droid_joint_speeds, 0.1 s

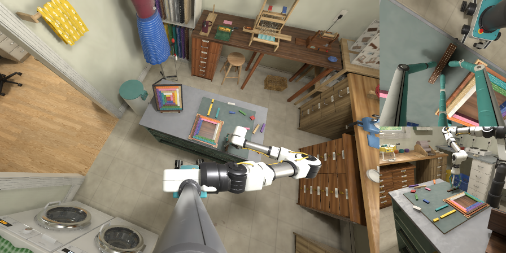R joints 40 84 -84 137 51 -65 -9, 300 -355 41, 0 0 -100, 34 94 0, 38, tips 0 -25 199, 22 13 199, -22 13 199. Torso joints 485. Base. Camera 30 -12 1165, 36 0 -93, -1 -100 -1

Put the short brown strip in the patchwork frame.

[-0.05, -0.04, -0.03, -0.07, -0.07, 0.05, 0.01, 0.80, 0.000, 0.027, 0.000, -0.021, -0.010, 0.001, 0.022, -0.010, 0.000, 0.000, 0.000, 0.000, 0.00]
